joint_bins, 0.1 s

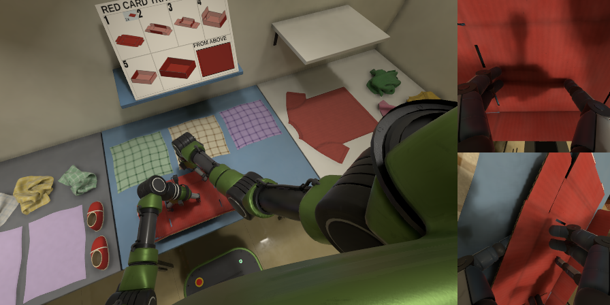R joints -19 23 54 2 -67 168, 515 -82 19, -44 -25 -86, -75 -43 51, 44, tips 0 -32 130, 12 30 131, -12 30 131. L joints -19 0 85 40 -80 94, 426 29 24, 0 0 -100, -17 -99 0, 100, tips 0 59 145, 12 -58 147, -12 -58 147. Torso joints 750. Base. Camera 94 -27 939, 46 -21 -86, -41 -91 0

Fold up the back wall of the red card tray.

128 128 128 128 128 128 88 128 128 128 128 128 128 128 128 128 128 128 127 128 129 128 203 128 128 128 128 128 128 128 128 128 128 128 128 128
